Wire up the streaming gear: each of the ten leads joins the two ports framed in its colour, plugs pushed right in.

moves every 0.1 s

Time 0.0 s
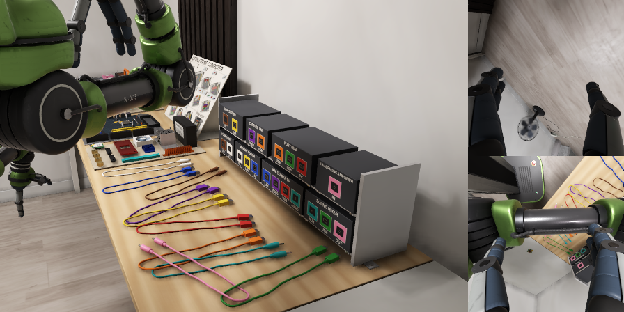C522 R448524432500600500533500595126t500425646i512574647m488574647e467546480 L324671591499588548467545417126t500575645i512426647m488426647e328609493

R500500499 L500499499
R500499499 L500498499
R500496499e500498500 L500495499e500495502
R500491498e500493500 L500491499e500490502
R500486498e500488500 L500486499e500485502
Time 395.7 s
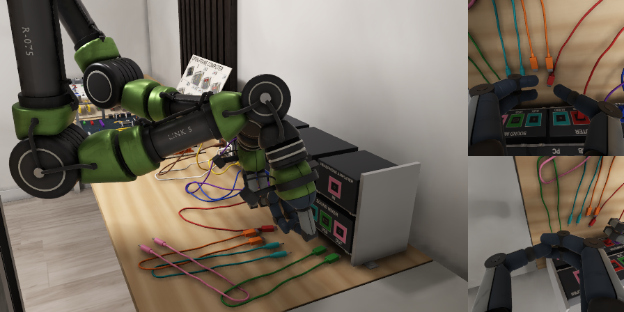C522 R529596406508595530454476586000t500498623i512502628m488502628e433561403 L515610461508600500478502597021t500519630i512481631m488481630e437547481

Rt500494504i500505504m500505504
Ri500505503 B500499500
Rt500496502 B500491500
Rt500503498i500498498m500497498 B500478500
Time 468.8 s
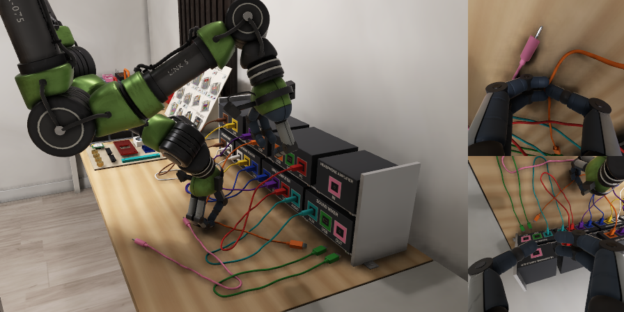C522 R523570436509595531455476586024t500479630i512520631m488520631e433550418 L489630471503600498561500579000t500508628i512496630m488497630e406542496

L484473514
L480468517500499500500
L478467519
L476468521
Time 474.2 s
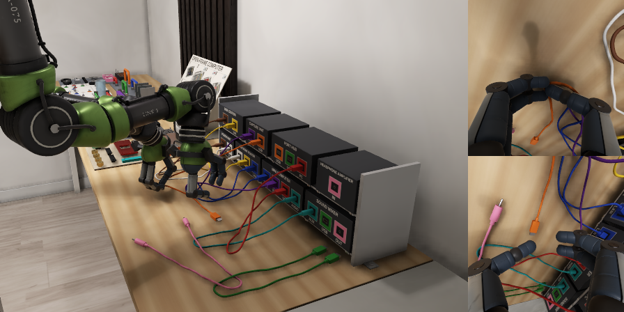C522 R491613482530592526546462580028t500477630i512522631m488522631e422551420 L453627514503600498558500581000t500508628i512496630m488497630e359551517

R499499500500500500500
hold
hold
R500503500499505502500i500499500m500499500
R501507501498511503500
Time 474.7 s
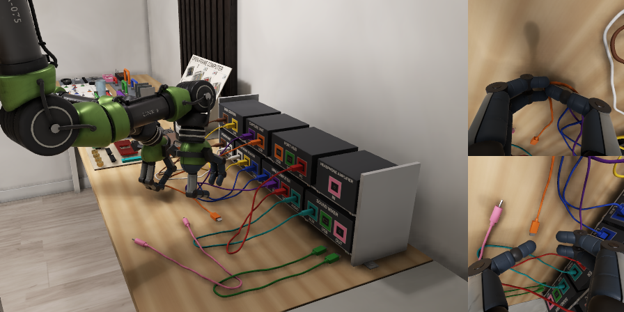C522 R491613482530592525547463580028t500477630i512522631m488522631e422551420 L453627514503600498558500581000t500508628i512496630m488497630e359551517

R502511501500519506500
R502514501502525508500
R502519500501523510500
R501525500497517511500
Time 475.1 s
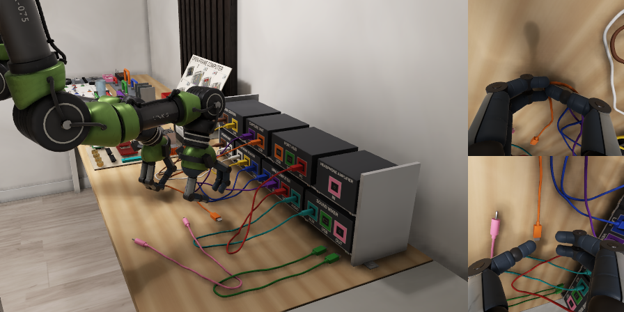C522 R492618482528594518568468565027t500477630i512521631m488521631e426550424 L453627514503600498558500581000t500508628i512496630m488497630e359551517

R501529500494509511500
R501530501491504511500
R501524501489501512500
R500517501488500513500
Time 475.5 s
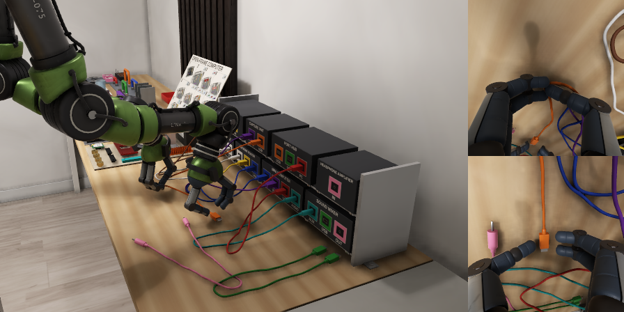C522 R492628482516599507577483562027t500477630i512521631m488521631e436548432 L453627514503600498558500581000t500508628i512496630m488497630e359551517

R500509501490499512500
R500505501492499509500
R499504500495500506500
R499506499
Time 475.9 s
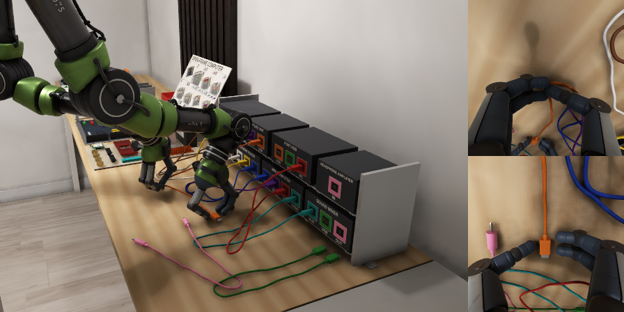C522 R492631483504600496578499563027t500477630i512521631m488521631e445543441 L453627514503600498558500581000t500508628i512496630m488497630e359551517

hold
hold
hold
hold
Rt500504501i500495500m500495500
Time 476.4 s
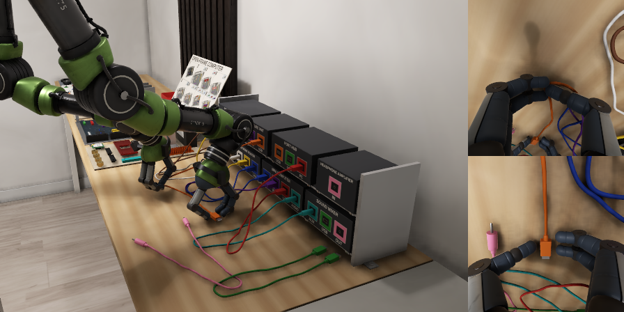C522 R492632482502600496578501563026t500478629i512521630m488521631e446543442 L453627514503600498558500581000t500508628i512496630m488497630e359551517

hold
Rm500495500
R500501500t500504501i500495501m500495500
Rt500504501m500495500
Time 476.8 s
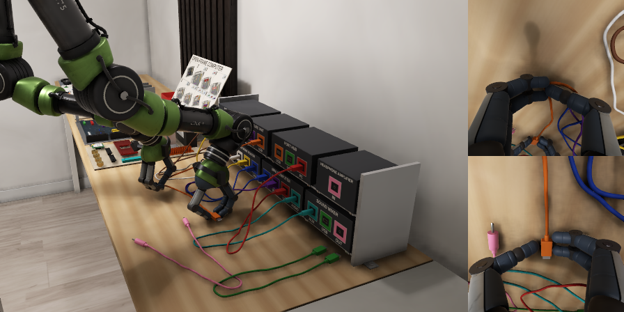C522 R491632482502600495578501563018t500481629i512517630m488516631e446543442 L453627514503600498558500581000t500508628i512496630m488497630e359551517

Rt500504501i500495500m500495500
Rt500504501i500495500m500494500
Rt500499501i500495500m500500499
Rt500502499i500498499m500497498
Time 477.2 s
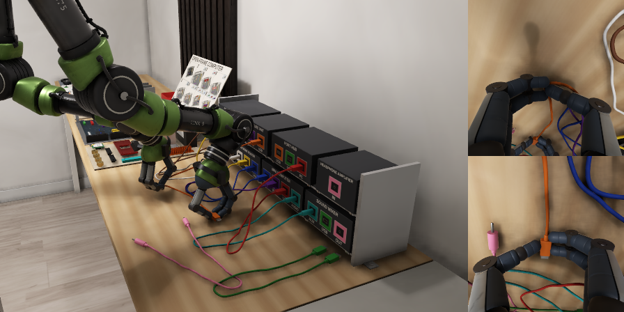C522 R492632482502600495578501563011t500484629i512512631m488512632e446543442 L453627514503600498558500581000t500508628i512496630m488497630e359551517

Rt500507496i500496497m500494496
R499501500t500512492i500493494m500490494
Rt500513492i500492495m500489494
Ri500491495
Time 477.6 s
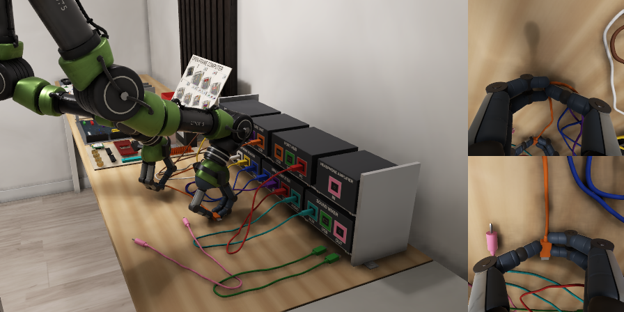C522 R492632483503600496578501563008t500486627i512511629m488512630e446543442 L453627514503600498558500581000t500508628i512496630m488497630e359551517

Rt500511494
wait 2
Lt500493496i500505497m500505497
Lt500501499i500497499m500496499
Lt500509501i500488500m500487500
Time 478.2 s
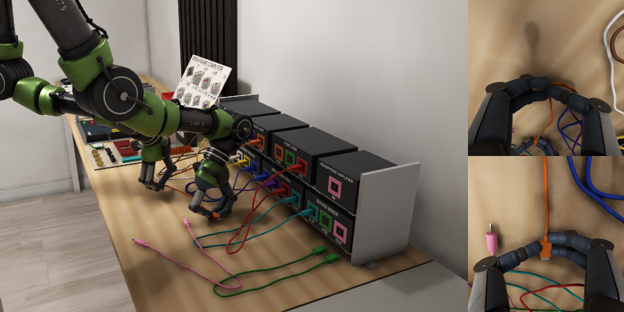C522 R492632483503600496578501563008t500487627i512511629m488512630e445543442 L453627514503600498558500581000t500508628i512496630m488497630e359551517

Lt500513502i500485501m500484501
Lt500513502i500486501m500485501
Lt500507501i500493501m500493501
Lt500502500m500498500
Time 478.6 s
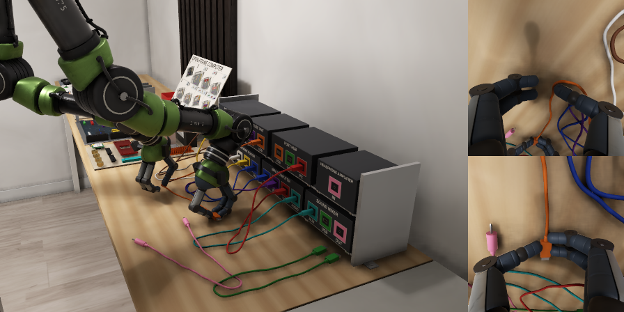C522 R492632483503600496578500563008t500487627i512511629m488512630e445543442 L453627514503600498558500581023t500521630i512481631m488480631e359551517

hold
L500499500t500504500i500495500m500496500
L501499501
L501495502
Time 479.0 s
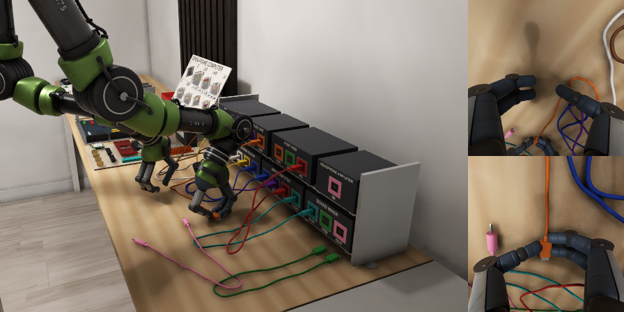C522 R492632483503600496578500563008t500487627i512511629m488512630e445543442 L453626514503600498558500581027t500523630i512478631m488479631e359551517

L501489502
L501480502
L501472502
L500464504
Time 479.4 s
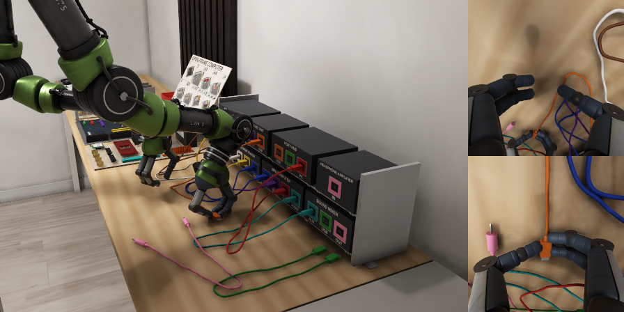C522 R492632483503600496578500563008t500487627i512511629m488512630e445543442 L454621515503600498558500581032t500525630i512476631m488476631e358550517

L499460505
L496462509
L493467513
L491475516
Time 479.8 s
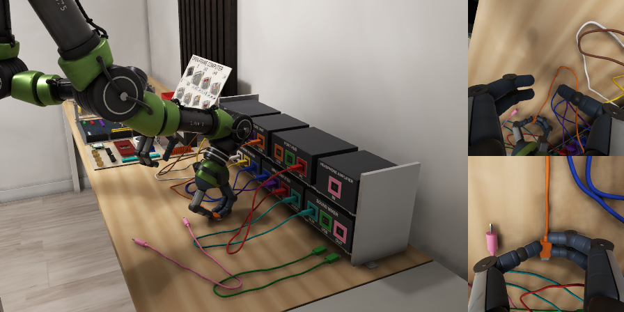C522 R492632483503600496578500563008t500487627i512511629m488512630e445543442 L453608518503600498558500581032t500525630i512476631m488476631e355550517

L492481515
L494487511
L496493506
hold
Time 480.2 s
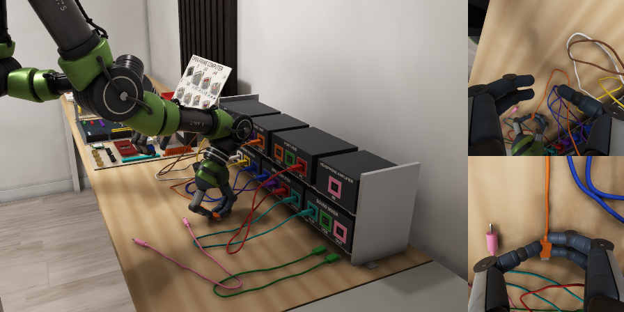C522 R492632483503600496578500563008t500487627i512511629m488512630e445543442 L451603522503600498558500581032t500525630i512476631m488476631e353550517

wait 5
L500500499
hold
hold
hold
R499499499503500497500
R499496499506500494500
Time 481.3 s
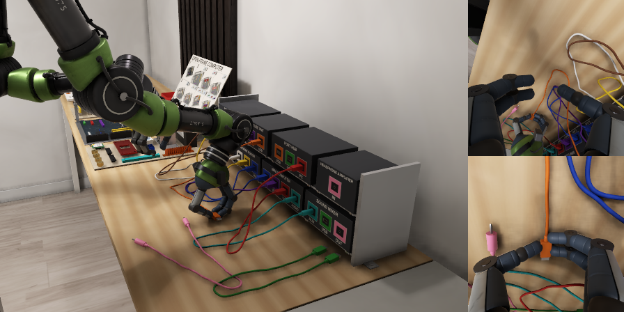C522 R492632483503600496578500563008t500487627i512510629m488512631e445543441 L451603522503600498558500581032t500525630i512476631m488476631e353550517

R498488498510499489500 L499499499
R498478498513497485500
R499467499513487483500
R500460501510477483500
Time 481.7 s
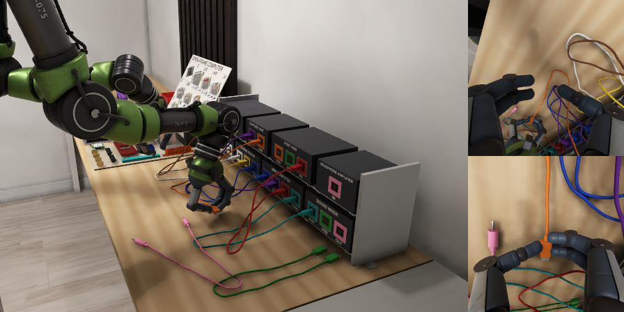C522 R492627483516598508575483564008t500487627i512510629m488512631e433549430 L451603522503600498558500581032t500525630i512476631m488476631e353550517

R504459503505468485500
R507462504500464487500
R511465505495462490500
R513467505492462492500
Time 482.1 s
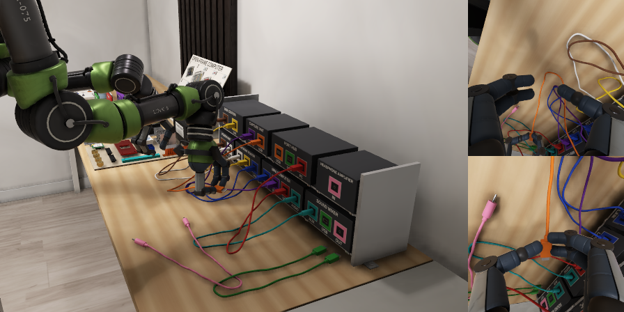C522 R494614484527594522543468584008t500487627i512510629m488512631e426550425 L451603522503600498558500581032t500525630i512476631m488476631e353550517

R514467505489462495500
R515467505487463497500
R517466505486463500500
R520466506485464503500
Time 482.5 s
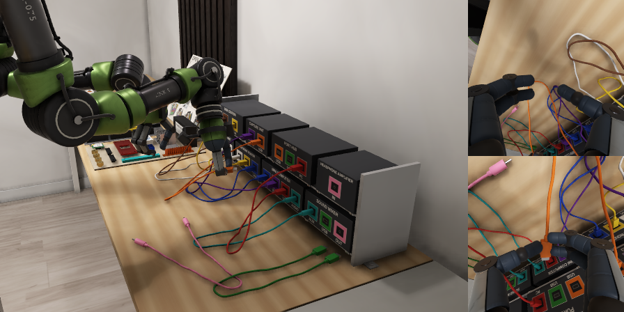C522 R500601486521596520494480598008t500487627i512510629m488512631e429550428 L451603522503600498558500581032t500525630i512476631m488476631e353550517

R529474510486466507500
R537483513487469510500
R541493514492472508500
R540499513496475504500
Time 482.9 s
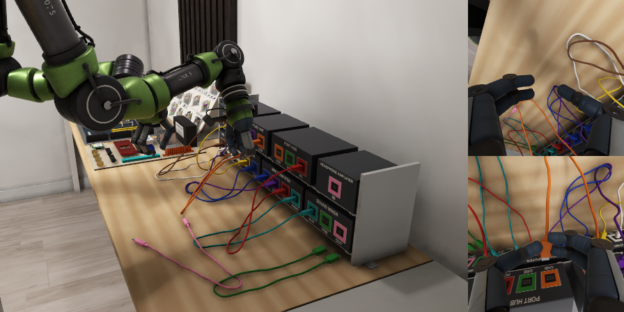C522 R511594490505599511459492591008t500487627i512510629m488512631e440545439 L451603522503600498558500581032t500525630i512476631m488476631e353550517

R533504511499482501500
R525506509
R515505506501496499500
hold
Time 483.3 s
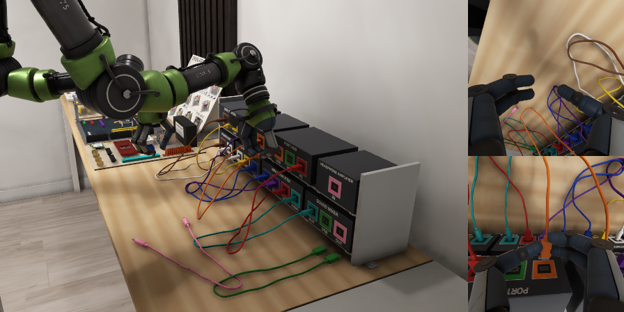C522 R521596494502599511445492583008t500487627i512510629m488512631e447542443 L451603522503600498558500581032t500525630i512476631m488476631e353550517

hold
hold
hold
R502498500501500504500
R505498502502500507500
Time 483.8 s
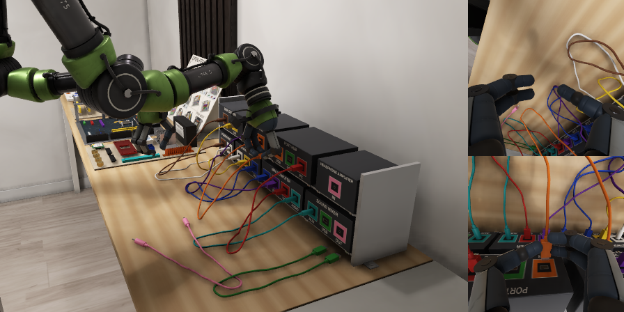C522 R521597494503599511445492583008t500487627i512510629m488512631e447542443 L451603522503600498558500581032t500525630i512476631m488476631e353550517

R508497503503500509500
R508498503502500507500
R508498502501500505500
R506499502
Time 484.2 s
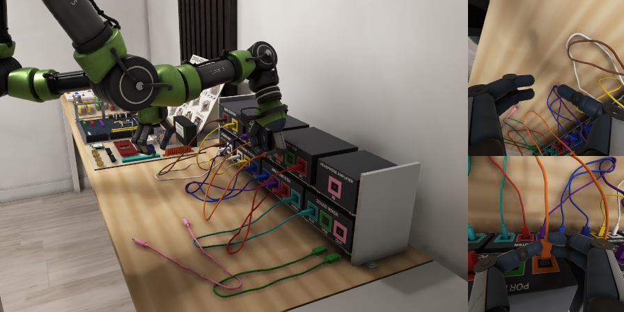C522 R524596495493599514446485583008t500487627i512510629m488512631e453539446 L451603522503600498558500581032t500525630i512476631m488476631e353550517

R505499502
R505499502
R505499502
R505499503
